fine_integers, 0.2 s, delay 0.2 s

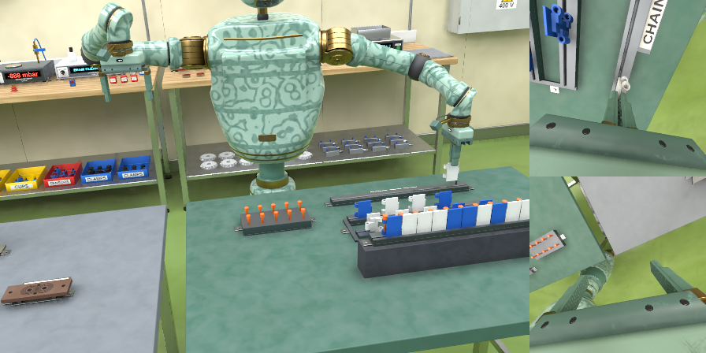R 383 -370 1240, 0 0 -100, 0 -100 0, 110. L 255 592 956, 1 -1 -100, -98 -19 0, 3. Camera 1748 113 1590, -91 -7 -41, -6 100 -6
38259,-36965,123951,-31407,20,39,11000,25458,59227,95616,24164,-20023,148,270

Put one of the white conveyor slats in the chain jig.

38236,-36987,123954,-31407,48,40,11000,25253,59417,94337,24224,-19893,21,25
